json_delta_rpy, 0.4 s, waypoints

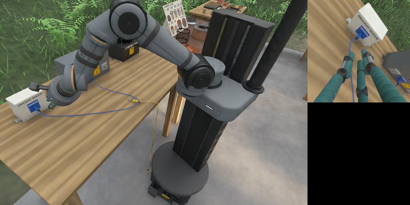R 603 -366 942, 20 -67 -71, 21 -68 70, 22. Base. Camera 701 308 1477, -55 -51 -66, -73 68 8

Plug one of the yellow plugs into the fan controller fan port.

{"arm": {"position": {"x": -72.5, "y": 74.6, "z": 27.3}, "rotation": {"roll": -1.9, "pitch": -0.3, "yaw": 0.5}}}
